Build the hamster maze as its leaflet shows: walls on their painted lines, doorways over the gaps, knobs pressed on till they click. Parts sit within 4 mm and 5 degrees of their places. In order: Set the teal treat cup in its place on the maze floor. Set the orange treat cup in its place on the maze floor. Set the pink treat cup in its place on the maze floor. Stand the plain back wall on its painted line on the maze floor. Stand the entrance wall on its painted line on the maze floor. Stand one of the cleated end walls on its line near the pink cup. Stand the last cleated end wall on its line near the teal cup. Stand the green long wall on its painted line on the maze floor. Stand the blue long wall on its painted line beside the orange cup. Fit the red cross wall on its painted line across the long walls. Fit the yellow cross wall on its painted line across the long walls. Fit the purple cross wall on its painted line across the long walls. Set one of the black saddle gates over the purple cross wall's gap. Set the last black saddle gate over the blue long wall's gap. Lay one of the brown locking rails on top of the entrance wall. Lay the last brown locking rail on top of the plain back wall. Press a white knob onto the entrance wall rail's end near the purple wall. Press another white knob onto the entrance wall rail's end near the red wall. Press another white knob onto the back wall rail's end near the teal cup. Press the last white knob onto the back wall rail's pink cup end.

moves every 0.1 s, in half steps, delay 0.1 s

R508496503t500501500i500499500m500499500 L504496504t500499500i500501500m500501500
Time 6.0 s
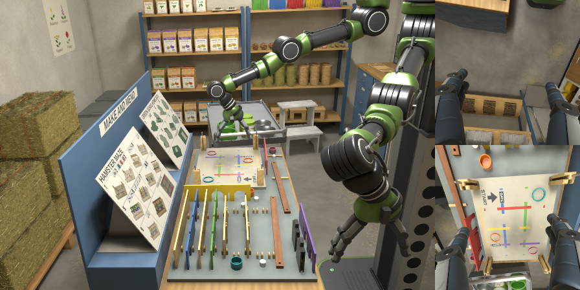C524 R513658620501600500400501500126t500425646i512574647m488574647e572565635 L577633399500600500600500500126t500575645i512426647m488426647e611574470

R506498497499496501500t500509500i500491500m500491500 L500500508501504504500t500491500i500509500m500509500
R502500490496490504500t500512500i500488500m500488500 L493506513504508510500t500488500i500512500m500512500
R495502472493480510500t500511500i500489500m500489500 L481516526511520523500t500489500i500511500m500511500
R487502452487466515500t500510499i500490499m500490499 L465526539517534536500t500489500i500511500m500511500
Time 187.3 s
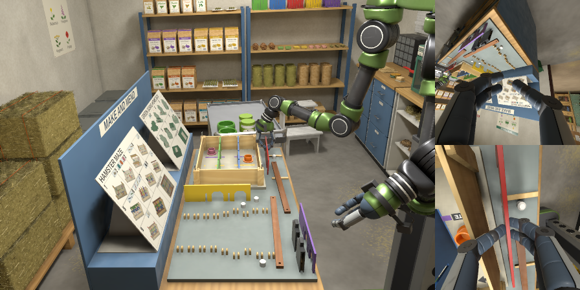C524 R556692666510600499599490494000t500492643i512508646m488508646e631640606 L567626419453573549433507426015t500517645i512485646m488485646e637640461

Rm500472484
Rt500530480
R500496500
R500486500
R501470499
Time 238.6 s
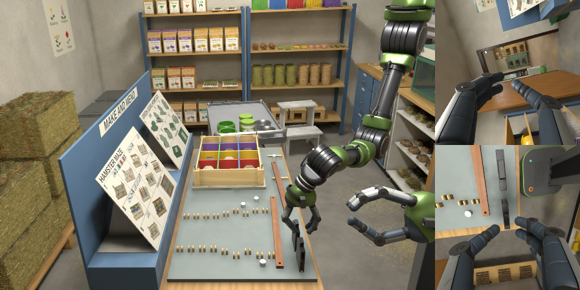C524 R559674475508600500600492497025t500479645i512520647m488521647e631632537 L561599385401500515495594467012t500515645i512486647m488486647e649640438

R503522503500502500500
R503530506
R503528506
R503520503
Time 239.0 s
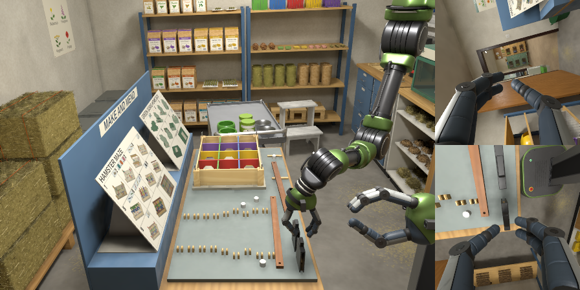C524 R559678474508600500600492497025t500479645i512520647m488521647e631633537 L562599385401500515495594467012t500515645i512486647m488486647e649640438

R503512500 L503498503
hold
hold
hold
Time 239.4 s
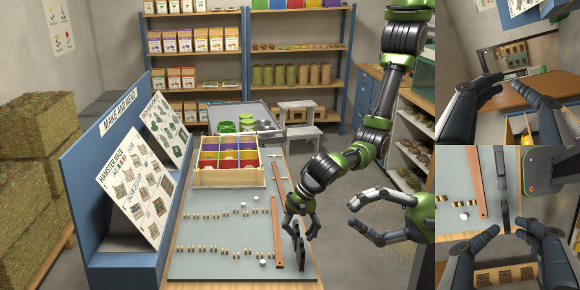C524 R560681474508600500600492496025t500479645i512520647m488521647e631633537 L562599385401500515495594467012t500515645i512486647m488486647e649640438

hold
hold
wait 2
R501508501
R501518501
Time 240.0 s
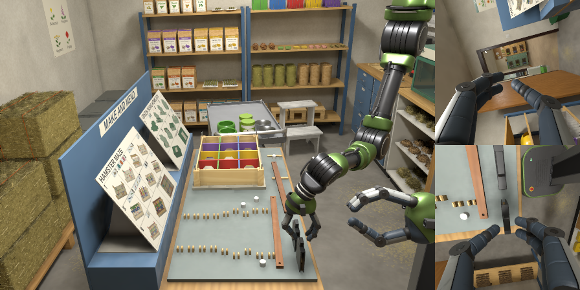C524 R560681474508600500600492496025t500479645i512520647m488521647e631633537 L562599385401500515495594467012t500515645i512486647m488486647e649640438

R501534501
R501544501
R501544501
R504532502
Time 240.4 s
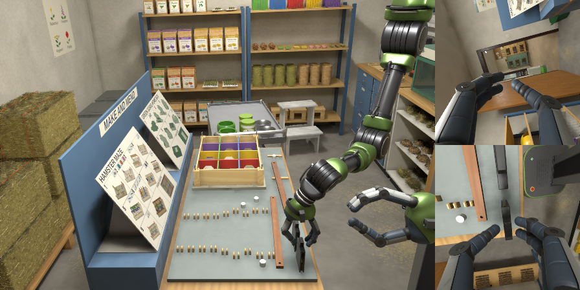C524 R559687474508600500600492496025t500479645i512520647m488521647e631633537 L562599385401500515495594467012t500515645i512486647m488486647e649640438

R504518502
hold
R501500501
hold
